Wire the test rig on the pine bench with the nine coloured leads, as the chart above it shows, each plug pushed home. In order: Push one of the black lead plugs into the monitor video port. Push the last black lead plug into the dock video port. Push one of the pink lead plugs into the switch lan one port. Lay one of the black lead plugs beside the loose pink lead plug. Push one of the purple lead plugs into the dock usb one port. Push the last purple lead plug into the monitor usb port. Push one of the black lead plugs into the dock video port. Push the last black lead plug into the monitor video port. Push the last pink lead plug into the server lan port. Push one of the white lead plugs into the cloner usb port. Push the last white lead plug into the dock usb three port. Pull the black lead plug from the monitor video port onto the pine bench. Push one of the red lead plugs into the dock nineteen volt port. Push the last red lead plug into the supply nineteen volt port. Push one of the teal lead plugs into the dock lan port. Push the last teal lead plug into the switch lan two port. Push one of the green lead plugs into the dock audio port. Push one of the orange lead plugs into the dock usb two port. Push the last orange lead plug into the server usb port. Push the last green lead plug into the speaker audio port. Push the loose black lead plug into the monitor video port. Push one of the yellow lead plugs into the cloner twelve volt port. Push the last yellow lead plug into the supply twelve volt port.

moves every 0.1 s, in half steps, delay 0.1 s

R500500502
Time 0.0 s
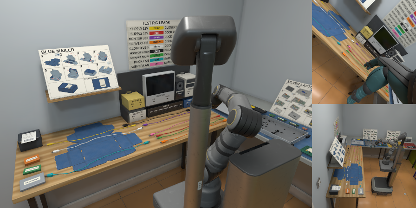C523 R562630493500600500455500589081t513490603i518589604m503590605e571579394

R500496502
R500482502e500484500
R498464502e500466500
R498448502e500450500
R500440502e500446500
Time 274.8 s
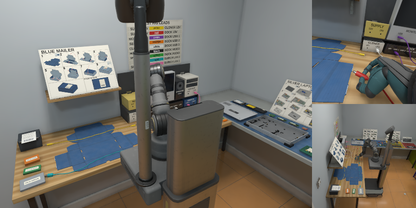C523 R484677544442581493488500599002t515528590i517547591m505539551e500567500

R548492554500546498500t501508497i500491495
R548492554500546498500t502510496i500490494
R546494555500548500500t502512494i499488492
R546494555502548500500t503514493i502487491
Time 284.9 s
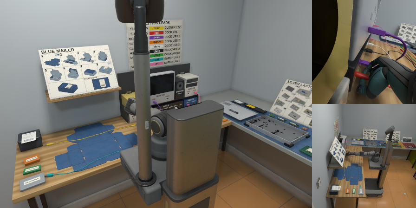C523 R492686615482585549593499536009t513523590i515552591m505538553e469617508

Ri499503500m500499506
Rt501501501i500500501m500500505
Rm500500504
hold
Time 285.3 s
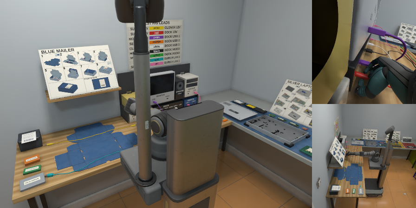C523 R492686615482585549593499536011t514523590i514556592m505536560e469617508

Rm500500503
hold
Rm500501503
hold
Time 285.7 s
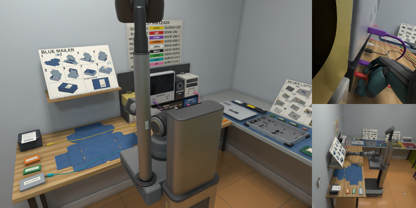C523 R492686614482585549593499536011t514523591i515556592m505536562e469617508

hold
R502486500
R505468495
R516450475
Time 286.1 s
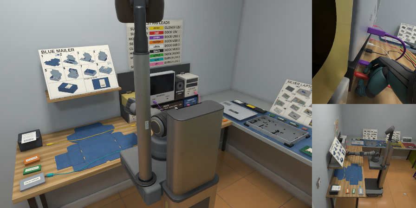C523 R492685614482585549593499536011t514523591i515556592m505537564e468615508

R530442450m500500499
R547446421
R559454400
R567462388
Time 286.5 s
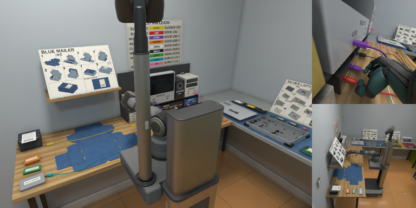C523 R498675605481585549593499536011t514523591i515556592m505537563e464599502

R567464386
R564466391
R556470403
R544478427
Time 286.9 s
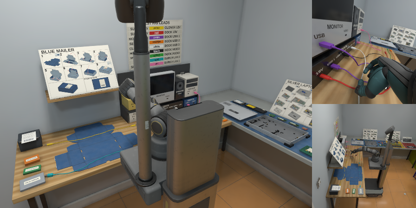C523 R509669585481585549593499537011t514523591i515556592m505537563e468581494

R530484452
R516492477
hold
hold
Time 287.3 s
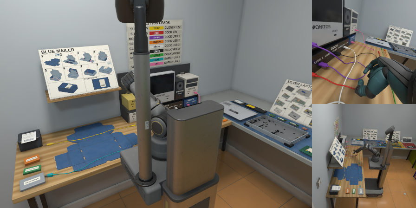C523 R514666577481585549593499536011t514523591i515556592m505537563e471576492

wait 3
R502500500
R502500502
hold
hold
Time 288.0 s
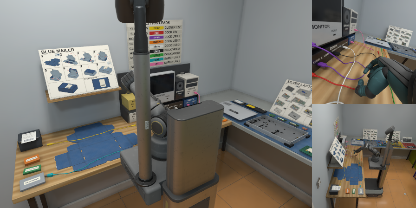C523 R514667577482585549593499536011t514523591i515556592m505537563e471576492

hold
B500499500
B500492500
B500478500
R504500501 B500461500
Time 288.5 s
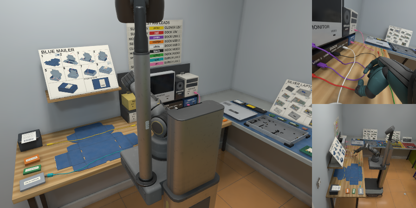C523 R516666578482585549593499536011t514523591i515556592m505537563e474576494

B500448500
B500441501
B500440501
B500444501
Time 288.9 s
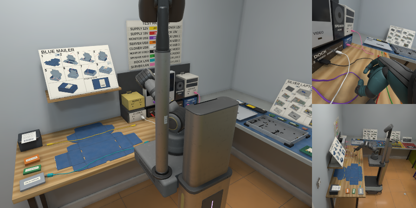C523 R536666590481585549593499536011t514523591i515556592m505537563e493575504

B500453500
B500466500
B500482500
hold
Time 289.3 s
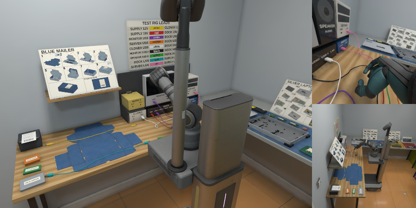C523 R549667597481585548593500537011t514523591i515556592m505537563e505575512

hold
hold
hold
R501502506499496496500
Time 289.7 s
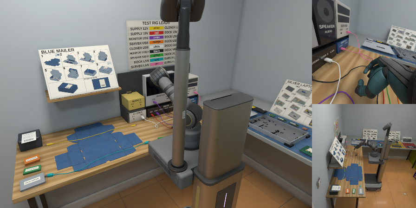C523 R549666597481585549593499537011t514523591i515556592m505537563e505575512

R499504514497490492500
R499508527496484487500
R503510538495478483500
R506512548494472479500
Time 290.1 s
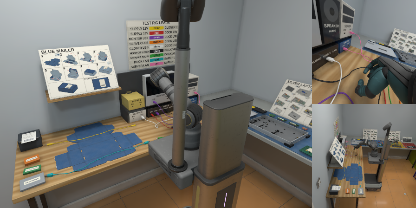C523 R549668600484588545590494544011t514523591i515556592m505537563e506578514

R512510555494468477500
R518506556493466475500
R524502555493466473500
R530498554493464473500
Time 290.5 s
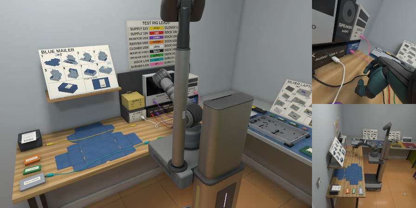C523 R551669610489592538577483561011t514523591i515556592m505537563e510581521

R536496553491464473500
R541496546491464473500
R541494537493464473500
R543496527493464473500
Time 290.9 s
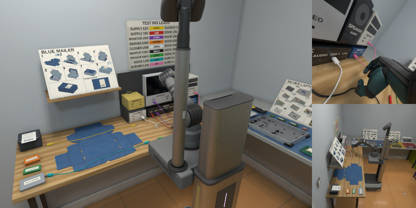C523 R558669618497595532558475578011t514523591i515556592m505537563e520582527

R546496518493464473500
R548498508493464473500
R550500497493466473500
R550500487491466473500
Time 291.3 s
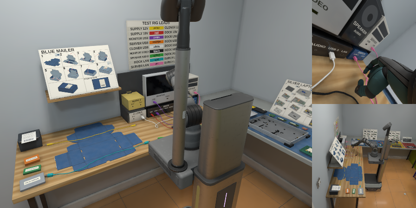C523 R567669620507596528535471589011t514523591i515556592m505537563e529581530

R551500479491464471500
R552502472491464471500
R556502470493464473500
R556502470493464473500e529496501
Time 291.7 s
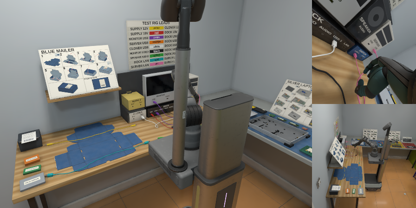C523 R576669616518595526510472595011t514523591i515556592m505537563e536579530

R555504468491464473500
R553504468491464473500
R553504468491466473500
R555504468491466473500
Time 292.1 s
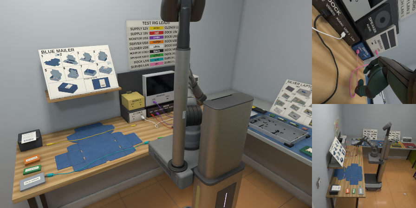C523 R587669610528592527484477596011t514523591i515556592m505537563e541578530

R553506468491466471500
R552510470491464471500
R548516475493464473500
R543530480491466473500
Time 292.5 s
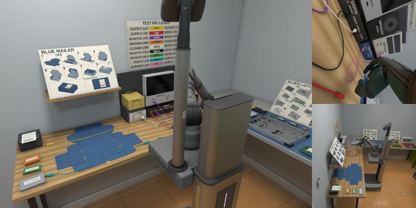C523 R596671605538588529460487591011t514523591i515556592m505537563e545580532

R538540485492468475500
R527546491494472477500
R521544494495476483500
R511540496498484488500
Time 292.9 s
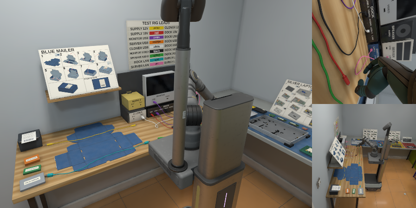C523 R602678603545583533444497583011t514523591i515556592m505537563e548587535

R506534499499492492500
R502524500499496496500
hold
hold
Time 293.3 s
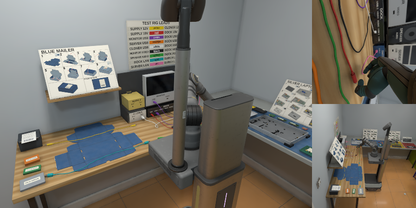C523 R603683603546582534440500580011t514523591i515556592m505537563e550591537

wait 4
R498500500
hold
hold
R500510502
R503520504500502500500
R505528505
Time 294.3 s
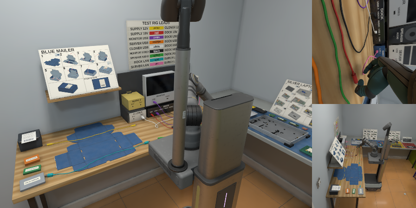C523 R603685603546582534440500580011t514523591i515556592m505537563e550592537

R505528505
R503526504
R502524502
R502518502e499520506
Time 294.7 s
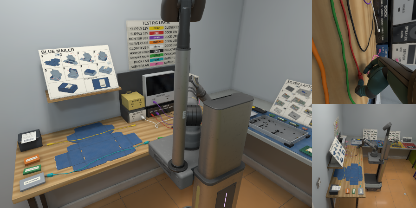C523 R604690603546582534441500580011t514523591i515556592m505537563e551596538

R500512502
Rt500499500i500501500
R500506500
hold
hold
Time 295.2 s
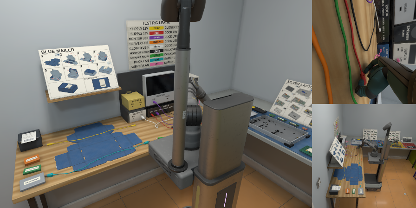C523 R604690604546582534441500581011t514523590i515556591m505537563e551597539

Rt501504501i500496501
hold
hold
Rt501503500i501495500
Ri501495500
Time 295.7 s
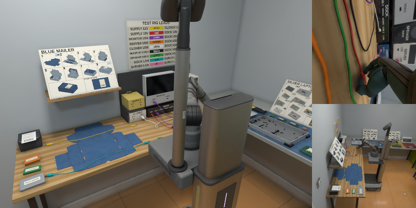C523 R604690604546582534441500580006t514526591i515553592m505537563e551597539

Ri501495500
Rt500502500i500495500
Rt500502500
Rt501501499i501497499m500500499
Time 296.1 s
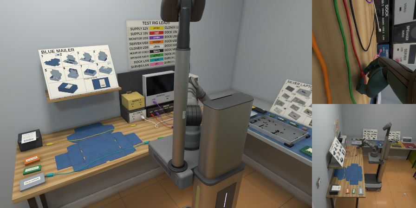C523 R604690604546582534441500580003t514528591i515549592m505537563e551597539

Rt502509494i502490494m500500497
Rt503517490i504484489
Rt503519489i504482488m500500497
R500496498t503520489i504481488m500500497
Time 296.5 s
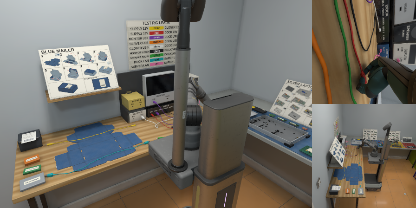C523 R604690604546582534441500580002t515529590i515549591m505537560e551597539

R500480498500498500500
R491458497500496500500t503520488i504481487m500500497
R475436498500490500500t502516490i503484489
R453420496500484500500t501512493i502488492m500500497
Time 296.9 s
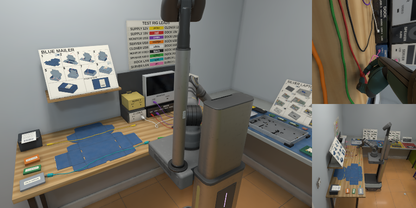C523 R602685603545582535439500579000t515530590i516548592m505537557e549592537

R434408493500480500500t501508496i501491495
R419402492500474500500t501510495i501489493m500500498
R407402492500472500500t502512494i502487492m500500498
R399412490498468500500t503514492i503486490
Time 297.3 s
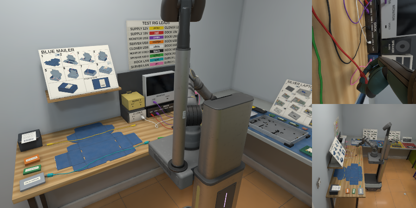C523 R589668602540581542428500570000t514529590i518547592m505537554e543579531

R390424487498464500500t503516490i500484488m500501498
R383440482498462500500t504518489i502483487m500501499e463448450
R376458479500460500500t504519489i504482486
R370474478498458502500
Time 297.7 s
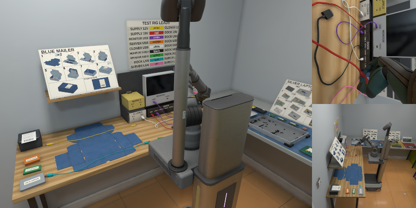C523 R569657600530582549415500552000t514530589i516548591m505538552e536568521

R368488477498456502500
R368496477498456500500
R366500477500456500500
R366500477500456500500t504517490i504483487
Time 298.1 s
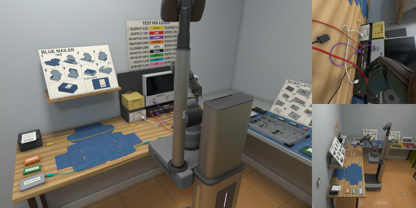C523 R545655596517582555404500528000t514530589i515548591m505538552e532564515

R368500477500456502500t504515492i504485489
R368500477500458502500t503511495i502488493m500500499
R368500477498458500500t503507497i502492495
R368500477498458500500t502507497
